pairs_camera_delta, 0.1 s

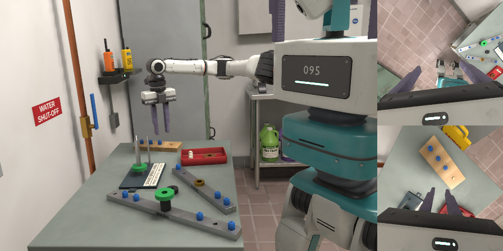R -109 20 1261, 7 96 28, 90 -18 39, 34. L 196 -138 457, 6 96 28, -72 -15 67, 128. Base. Camera 459, -6 -96 -27

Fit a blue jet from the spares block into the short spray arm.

R: position x=-14 y=-6 z=+47 rotation rx=-0.6 ry=-3.0 rz=-0.2 | L: position x=+0 y=+0 z=+0 | base forward=+0 left=+0 turn_left=+0.0
